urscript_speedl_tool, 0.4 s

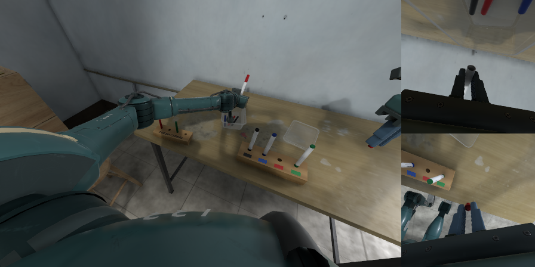R 436 273 241, 0 100 0, 99 0 13, 12. L 189 388 624, 48 38 79, -86 0 52, 13. Base. Camera 496, 0 72 70, 100 0 0

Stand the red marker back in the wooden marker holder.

speedl(in_tool([0.000, 0.000, 0.000, 0.00, 0.00, 0.00]), a=5) # right
rq_move(255) # right
speedl(in_tool([-0.043, 0.001, -0.006, 0.00, 0.01, -1.00]), a=5) # left
rq_move(255) # left
set_base([0.000, 0.000, 0.000])
